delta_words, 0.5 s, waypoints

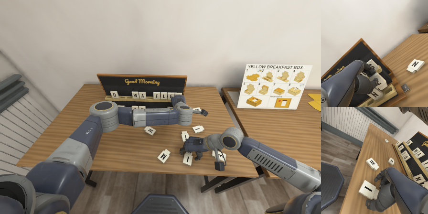R 143 588 221, -3 100 -7, -93 0 36, 38, tips 15 10 124, 14 84 126, 6 44 74, -10 40 66, -21 40 59. L 111 506 487, -2 91 41, -5 41 -91, 4, tips 18 -51 120, 22 -69 126, 4 -70 127, -10 -40 67, -21 -39 59. Base. Camera 1418, 0 72 69, 100 0 0

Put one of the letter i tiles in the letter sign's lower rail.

R down 15t499500500i500500500m500500500r500499499l500500500 L down 39 tipaway 0 close 4t500482490i499512496m500507498r500500500l500500500 B500500500
